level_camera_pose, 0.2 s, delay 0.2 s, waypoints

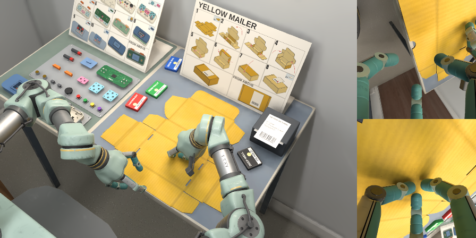R -1 997 668, -38 88 28, -73 -47 49, 12, tips 0 -10 144, 14 8 147, -14 8 147. L -129 941 535, 50 86 9, 28 -25 93, 60, tips 0 38 147, 33 -19 147, -33 -19 147. Base. Camera 1015, 0 78 63, 100 0 0
R500749417462588528427453549012t500500500i500500500m500500500 L468735384550586509528475593060t500500500i500500500m500500500 B500500500

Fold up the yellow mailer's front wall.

R497751413461588527428453550027t500476508i501501500m499501500
